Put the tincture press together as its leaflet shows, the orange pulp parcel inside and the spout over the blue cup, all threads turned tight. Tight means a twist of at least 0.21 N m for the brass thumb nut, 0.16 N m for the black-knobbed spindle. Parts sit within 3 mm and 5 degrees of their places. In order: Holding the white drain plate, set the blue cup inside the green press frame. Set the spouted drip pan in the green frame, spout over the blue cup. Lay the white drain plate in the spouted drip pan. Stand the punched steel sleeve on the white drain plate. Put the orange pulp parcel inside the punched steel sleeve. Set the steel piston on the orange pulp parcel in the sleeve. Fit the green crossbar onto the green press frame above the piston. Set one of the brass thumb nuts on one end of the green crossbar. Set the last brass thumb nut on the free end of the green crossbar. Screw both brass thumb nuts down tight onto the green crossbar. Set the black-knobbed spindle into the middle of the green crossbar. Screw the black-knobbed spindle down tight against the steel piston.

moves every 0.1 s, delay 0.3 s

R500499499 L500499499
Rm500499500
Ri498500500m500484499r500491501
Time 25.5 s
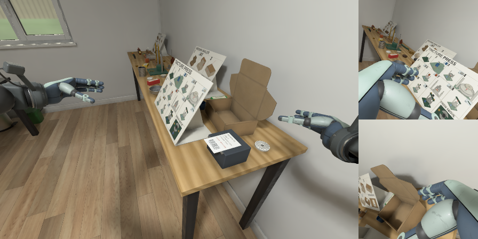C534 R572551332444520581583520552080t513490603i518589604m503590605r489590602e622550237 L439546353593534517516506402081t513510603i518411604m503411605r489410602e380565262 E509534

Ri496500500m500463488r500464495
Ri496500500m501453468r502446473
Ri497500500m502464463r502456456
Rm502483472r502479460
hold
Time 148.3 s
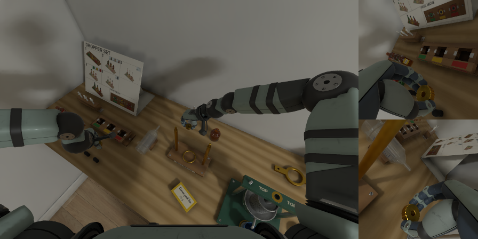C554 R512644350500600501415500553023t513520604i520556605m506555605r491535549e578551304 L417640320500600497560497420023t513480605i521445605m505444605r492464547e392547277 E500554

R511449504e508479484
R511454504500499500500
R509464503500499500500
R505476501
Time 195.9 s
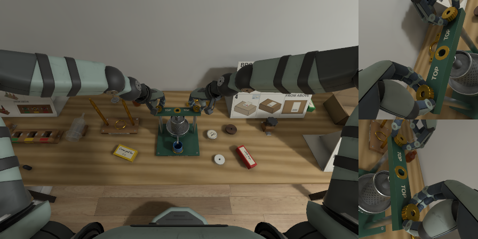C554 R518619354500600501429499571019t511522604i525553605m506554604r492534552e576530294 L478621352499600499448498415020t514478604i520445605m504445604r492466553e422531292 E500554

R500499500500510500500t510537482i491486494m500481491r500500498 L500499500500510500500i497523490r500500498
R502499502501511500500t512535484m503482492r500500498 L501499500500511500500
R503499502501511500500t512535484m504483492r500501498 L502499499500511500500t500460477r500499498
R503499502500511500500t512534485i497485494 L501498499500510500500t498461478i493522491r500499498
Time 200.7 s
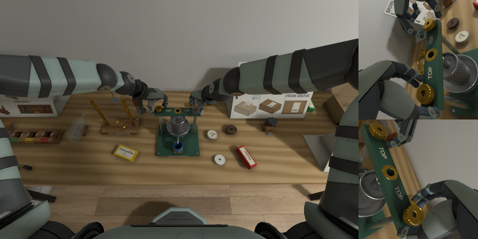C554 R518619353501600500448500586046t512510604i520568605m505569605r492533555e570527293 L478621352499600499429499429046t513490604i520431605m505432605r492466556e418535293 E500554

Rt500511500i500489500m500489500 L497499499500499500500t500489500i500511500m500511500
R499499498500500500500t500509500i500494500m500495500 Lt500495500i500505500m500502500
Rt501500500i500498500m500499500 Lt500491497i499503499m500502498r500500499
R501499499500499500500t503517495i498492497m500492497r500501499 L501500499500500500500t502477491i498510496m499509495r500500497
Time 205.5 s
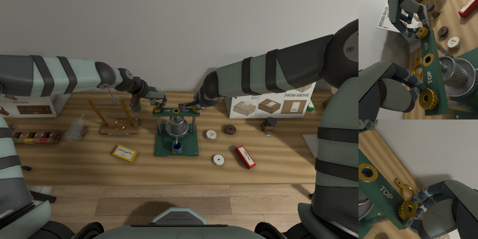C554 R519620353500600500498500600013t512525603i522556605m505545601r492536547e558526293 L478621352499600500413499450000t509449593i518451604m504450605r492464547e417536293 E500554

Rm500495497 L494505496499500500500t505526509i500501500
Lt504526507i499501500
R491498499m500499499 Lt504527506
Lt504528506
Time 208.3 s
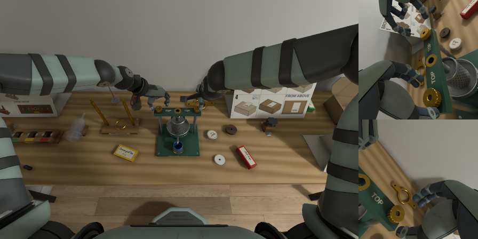C554 R521611354501600501498499600048t514509604i520570606m505569605r492535552e562522290 L480619353501600501413501451046t512490604i520432605m506431606r492467556e419535293 E500554

hold
hold
R501499498
R502499498 L501498498
hold
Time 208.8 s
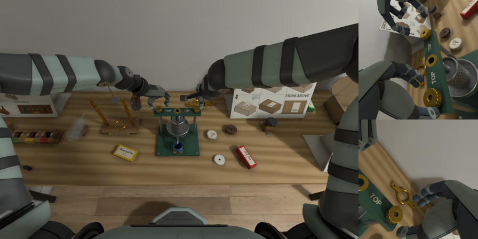C554 R521611353501600501498499600046t513510605i520569606m505569605r492534555e562521289 L480619353501600501413501451046t512490604i520432605m506431606r492467556e419535293 E500554

hold
hold
L499502497t501498500i500501500m500501500
L497505496499500501500t501491500i499504500m500504499r500500499
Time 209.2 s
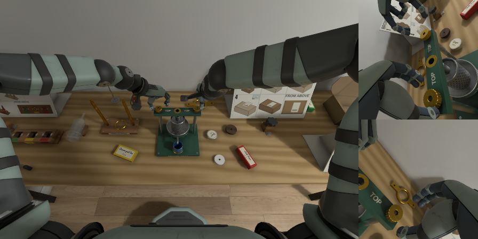C554 R521611353501600501498499600046t513510605i520569606m505569605r492534555e562521289 L480618353501600501413501451046t512490604i520432605m506431606r492467556e419535293 E500554

L497506496t500498500i500501500m500502500r500499500
L498504496499500501500t500492499i500504499m500504499r500500499
L499502497t501480495i499511498m499511497r500500498
Lt500498500i500503500m500503500r500500501
Lt500504501i500503501m500503501r500500501
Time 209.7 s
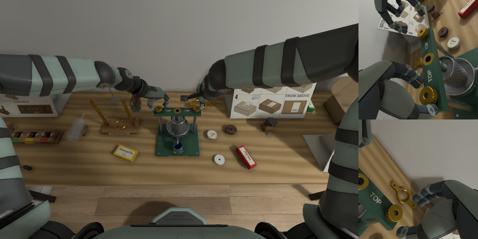C554 R521611353501600501498499600046t513510605i520569606m505569605r492534555e562521289 L479620352500600500413500451039t513485604i520434605m506434605r492466555e418536293 E500554

Lt500497500i500501500
Lt502477494i499511498m500510497r500500498
Lt504462483i498519494m499518492
Lt505460479i498520493m499519491r500500497
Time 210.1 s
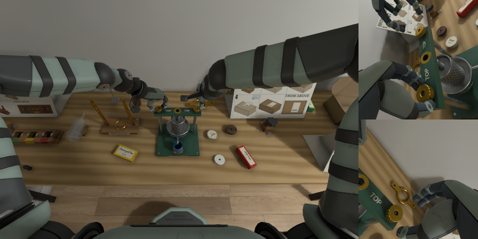C554 R521611353501600501498499600046t513510605i520569606m505569605r492534555e562521289 L478621352499600500413499451029t513481604i520439605m505439605r492466555e418536293 E500554

Lt505460478i498521492m499520491
Lr500500498
L502499500500501500500r500500498
L502499499500505500500r500500498
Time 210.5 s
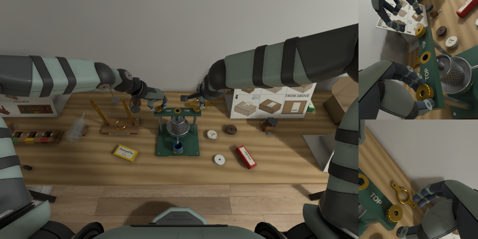C554 R521611353501600501498499600046t513510605i520569606m505569605r492534555e562521290 L478621352499600499413499451021t513476604i520443605m505443604r492466553e419536293 E500554

L502499499500509500500
L502499499500511500500r500500498
L502499499501512500500
L502499499501512500500
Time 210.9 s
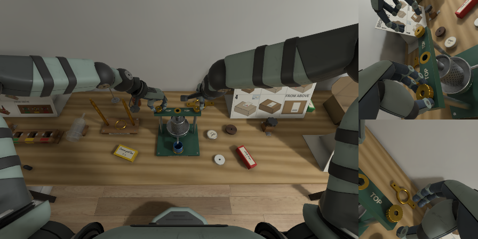C554 R521611353501600501498499600046t513510605i520569606m505569605r492534555e562521290 L478621352499600499411499454019t513476604i522444604m503444604r492466551e419536293 E500554

L502499498500512500500m502517492r500499498
L502499498500513500500
L502499497500512500500
L502499496500508500500
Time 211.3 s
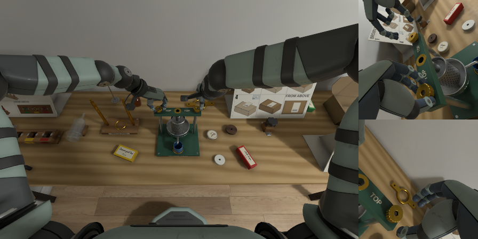C554 R521611353501600500498500600046t513510605i520569606m505569605r492534555e562521289 L478621352499600500405499468019t517476604i522444605m503445604r492466549e420537294 E500554

Lt497461478r500499499
hold
hold
L502499497500505500500t495461478m499516493r500499500
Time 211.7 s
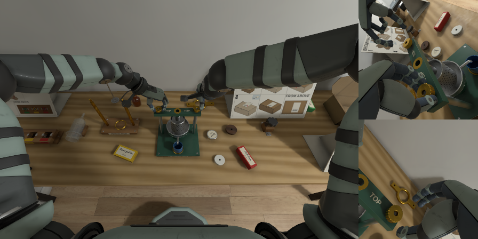C554 R521611353501600500498500600046t513510605i520569606m505569605r492534555e562521289 L478621352499600500402499483019t520476604i522444605m506445604r492465547e421538295 E500554

L502499497500508500500
L501499497500509500500
L501499497500509500500
L501499498500507500500
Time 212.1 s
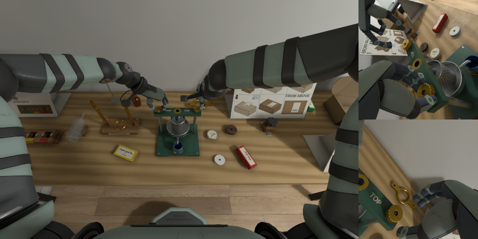C554 R521611353501600501498500600046t513510605i520569606m505569605r492534555e562521289 L478621352499600500401499487019t520476604i521444605m505445604r492464547e422538296 E500554

Lt493461478
hold
L501499498
L501499499500501500500
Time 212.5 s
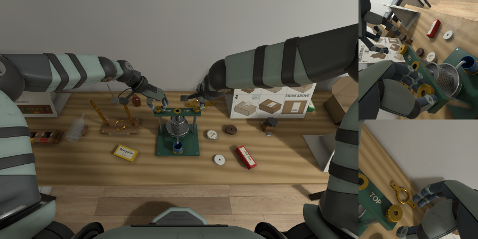C554 R521611353501600501498499600046t513510605i520569606m505569605r492534555e562521289 L478621352499600500400499496019t520476604i521444605m505445604r492464547e423539297 E500554

L502499500500504500500t494462478m500518491
L502499500500508500500
L502498500500509500500
L502498500500509500500t493462478i495517493m501519491
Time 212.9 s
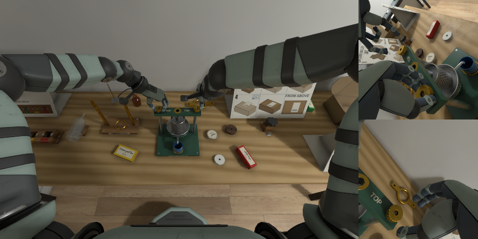C554 R521611353501600501498499600046t513510605i520569606m505569605r492534555e562521290 L478621352499600500400499497018t518475604i522446604m504444605r492464547e423539297 E500554

hold
L502499500501503500500
Lt492462478m499518492
Lm497517493
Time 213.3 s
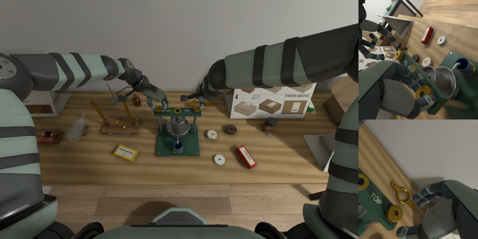C554 R521611353501600501498499600046t513510605i520569606m505569605r492534555e562521290 L479621351500600499400500508018t519475604i520446604m505443605r492464547e425540299 E500554

R503501501t500498500i500502500m500503500 Lt496469485i500512496m498513495
R513505501500502500500t500494500i500506500m500506500 Lt497489497i500504499m499505499
R525509502500504500500t500491500i500509500m500509500 Lt501501500i500499500m501500500
R537513503500506500500t500489499i500511499m500511500 Lt500501500
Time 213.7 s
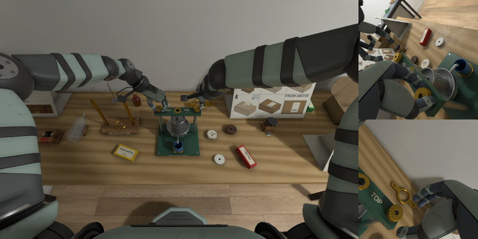C554 R521610354501600501498499600046t513510605i520569606m505569605r492534555e562521291 L479621351500600499400500510017t515475603i518447604m507443605r492464547e426540300 E500554

R546515504500508500500t500489499i500511499m500511500 Li499500500m500500499
R551517503500509500500t500491500i500508500m500508500 Lt498499500i499499500m500499500
R551518503500509500500 Lt497501500i499497500m500497500
R551518503501509500500t500498500e529515501 Lt495507499i500492500m500494500r500501502
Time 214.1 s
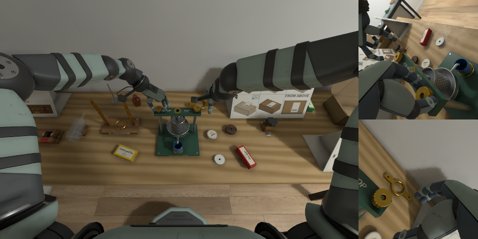C554 R533615355501600500505499600067t513500605i520579605m505579605r492534555e567523290 L479621351500600499401500510022t519478604i519445604m508442605r492464547e426540299 E500554

R551518504501509500500e529516500 L500497501t493511500i501487501m499491500r500501504
R552517503500510500500e526516499 L500488498t492513500i501488501m499492500r500501504
R551517502500510500500 L498479494t496507500i501493501r500501505
R550517502500509500500 L494478486499499500500t499502500i501498500m498499500r500501504
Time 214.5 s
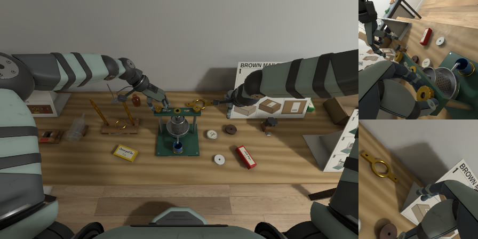C554 R555623357501600501519499598080t513493604i520586605m505585605r492534555e579527290 L479621352500600500401500510031t517482604i518440604m508437605r492464548e426540299 E500554

R550516502500509500500 L490483478t501499500i501501500r500501504
R550517503501509500500 L483491468m499500500
R550517504501509500500 L477497459
R549517503500509499500 L475499453e469488471
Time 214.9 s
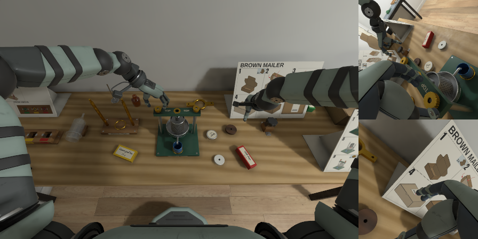C554 R578631358500600500533500595080t512493604i520586605m505585605r492534555e590534289 L477613348500600499400500509047t512491604i519431605m506431605r492466553e423535295 E500554

R549516503500509499500 L475499451
R548516503500509500500 L475499453
R544515503501509500500 L477499457
R534512502501507500500 L483500467
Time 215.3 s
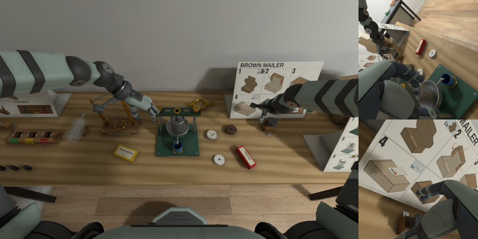C554 R600639361501600500545499589080t512493604i520586606m505585605r492534555e598541288 L468612330500600499400500509046t512490604i520432605m505431605r492466555e412529284 E500554

R522508501500504500500 L489500478
R511503501 L493500489
hold
hold
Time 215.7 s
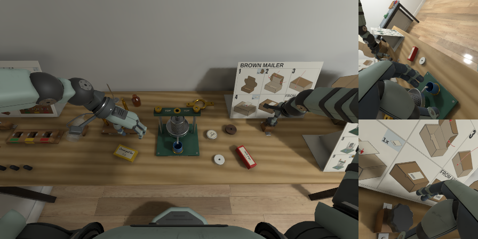C554 R617645362500600500555499583080t512493604i520586606m505585605r492534555e602549289 L460612314500600499400500509046t512490604i520432605m505431605r492466555e401526270 E500554

hold
hold
hold
hold
